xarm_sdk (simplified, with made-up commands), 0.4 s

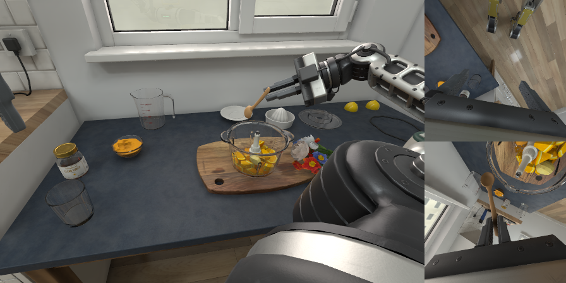R 268 -569 257, 84 34 -43, -55 54 -64, 11. L 340 -38 372, 0 0 -100, 0 100 0, 110. Camera 91 -71 462, 48 -66 -57, -81 -59 0
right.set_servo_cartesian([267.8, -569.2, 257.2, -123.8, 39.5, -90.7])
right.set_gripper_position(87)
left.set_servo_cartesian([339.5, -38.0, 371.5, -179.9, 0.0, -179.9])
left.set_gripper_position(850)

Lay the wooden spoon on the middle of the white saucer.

right.set_servo_cartesian([296.4, -576.8, 266.9, -132.7, 24.3, -92.6])
right.set_gripper_position(0)
left.set_servo_cartesian([339.7, -37.9, 371.5, -179.9, 0.0, -179.9])
